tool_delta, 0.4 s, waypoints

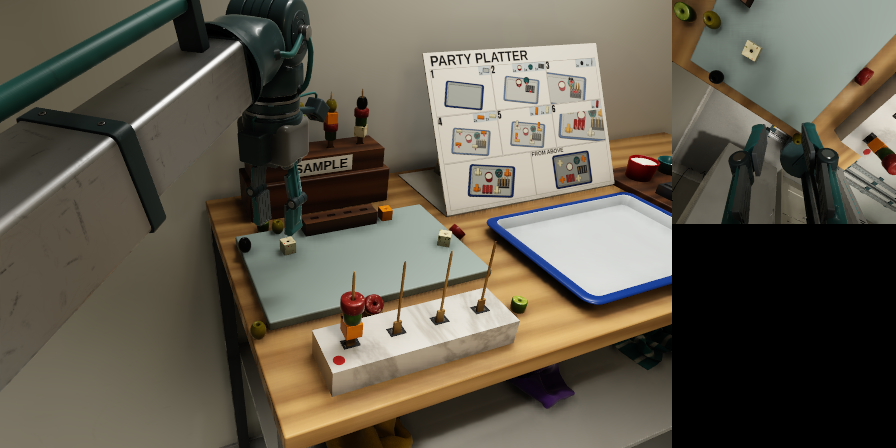R -68 313 534, 0 100 0, 87 0 -49, 36. Base. Camera 442, 1 52 86, 100 -3 0

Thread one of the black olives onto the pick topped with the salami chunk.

R543404554500500500500 B500500500
